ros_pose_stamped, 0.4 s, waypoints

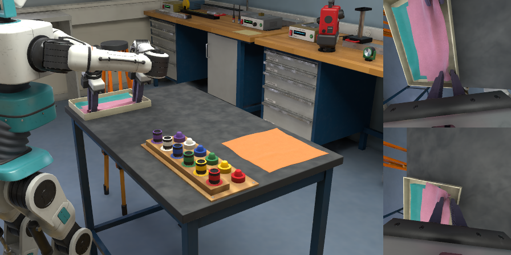R 542 -172 2, 15 27 -95, -49 -82 -31, 22. L 369 -70 2, 15 27 -95, -49 -82 -31, 22. Base. Camera -955 -1218 628, 82 43 -39, 46 -89 -2
right_pose: {position: {x: 0.5424, y: -0.1721, z: 0.0022}, orientation: {x: -0.952, y: 0.262, z: -0.039, w: 0.150}}
right_gripper: {position: 0.0217}
left_pose: {position: {x: 0.3692, y: -0.0704, z: 0.0019}, orientation: {x: -0.952, y: 0.262, z: -0.040, w: 0.151}}
left_gripper: {position: 0.0217}
base: {forward: 0.0000, left: 0.0000, turn_left: 0.000}

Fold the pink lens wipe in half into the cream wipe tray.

right_pose: {position: {x: 0.5397, y: -0.1755, z: 0.0153}, orientation: {x: -0.952, y: 0.262, z: -0.040, w: 0.150}}
left_pose: {position: {x: 0.3651, y: -0.0742, z: 0.0348}, orientation: {x: -0.952, y: 0.262, z: -0.040, w: 0.150}}
